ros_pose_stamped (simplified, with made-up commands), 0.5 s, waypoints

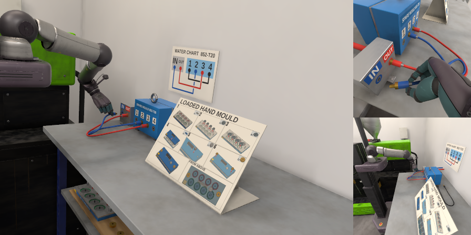R 562 304 64, 48 8 -87, 2 -100 -8, 3, tips 13 34 125, 16 58 126, 7 45 62, -10 43 56, -22 42 51. Base. Camera -128 -1103 464, 62 74 -24, 78 -62 11
pose: {position: {x: 0.5624, y: 0.3036, z: 0.0639}, orientation: {x: -0.967, y: 0.000, z: -0.250, w: 0.042}}
gripper: {position: 0.0028}
thumb: {thumb_x: 0.0134, thumb_y: 0.0339, thumb_z: 0.1245}
index: {index_x: 0.0164, index_y: 0.0584, index_z: 0.1259}
middle: {middle_x: 0.0068, middle_y: 0.0451, middle_z: 0.0619}
ring: {ring_x: -0.0101, ring_y: 0.0432, ring_z: 0.0558}
little: {little_x: -0.0218, little_y: 0.0415, little_z: 0.0512}
base: {forward: 0.0000, left: 0.0000, turn_left: 0.000}

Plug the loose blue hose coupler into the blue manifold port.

pose: {position: {x: 0.5857, y: 0.2985, z: 0.0663}, orientation: {x: -0.952, y: 0.015, z: -0.298, w: 0.063}}
gripper: {position: 0.0000}
thumb: {thumb_x: 0.0166, thumb_y: 0.0475, thumb_z: 0.1208}
index: {index_x: 0.0184, index_y: 0.0434, index_z: 0.1207}
middle: {middle_x: 0.0067, middle_y: 0.0448, middle_z: 0.0627}
ring: {ring_x: -0.0102, ring_y: 0.0435, ring_z: 0.0555}
little: {little_x: -0.0214, little_y: 0.0415, little_z: 0.0512}
